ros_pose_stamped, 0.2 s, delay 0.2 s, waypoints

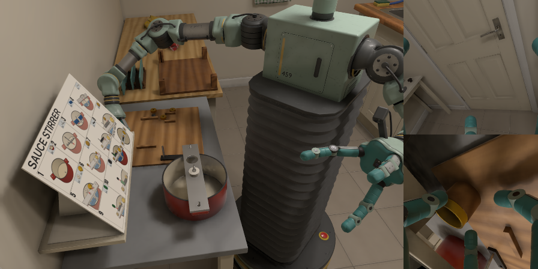R 507 -521 55, 39 45 -80, -92 26 -30, 61, tips 0 -39 147, 33 20 147, -33 19 147. L 518 285 395, 94 -34 -7, -33 -94 7, 142, tips 0 82 147, 71 -41 147, -71 -41 147. Base. Camera 926 350 788, -57 -54 -62, -67 74 -3
right_pose: {position: {x: 0.5074, y: -0.5207, z: 0.0553}, orientation: {x: -0.608, y: 0.729, z: 0.052, w: 0.309}}
right_gripper: {position: 0.0611}
right_thumb: {thumb_x: 0.0000, thumb_y: -0.0386, thumb_z: 0.1466}
right_index: {index_x: 0.0335, index_y: 0.0195, index_z: 0.1467}
right_middle: {middle_x: -0.0331, middle_y: 0.0195, middle_z: 0.1468}
left_pose: {position: {x: 0.5175, y: 0.2854, z: 0.3946}, orientation: {x: 0.725, y: -0.100, z: 0.666, w: 0.142}}
left_gripper: {position: 0.1421}
left_thumb: {thumb_x: 0.0000, thumb_y: 0.0820, thumb_z: 0.1466}
left_index: {index_x: 0.0711, index_y: -0.0411, index_z: 0.1465}
left_middle: {middle_x: -0.0711, middle_y: -0.0410, middle_z: 0.1465}
base: {forward: 0.0000, left: 0.0000, turn_left: 0.000}

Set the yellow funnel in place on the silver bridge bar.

right_pose: {position: {x: 0.5132, y: -0.5144, z: 0.0494}, orientation: {x: -0.610, y: 0.728, z: 0.056, w: 0.309}}
right_gripper: {position: 0.0617}
right_thumb: {thumb_x: 0.0000, thumb_y: -0.0383, thumb_z: 0.1466}
right_index: {index_x: 0.0332, index_y: 0.0202, index_z: 0.1464}
right_middle: {middle_x: -0.0332, middle_y: 0.0195, middle_z: 0.1468}
left_pose: {position: {x: 0.5176, y: 0.2860, z: 0.3944}, orientation: {x: 0.725, y: -0.099, z: 0.667, w: 0.142}}
base: {forward: 0.0006, left: 0.0000, turn_left: 0.000}
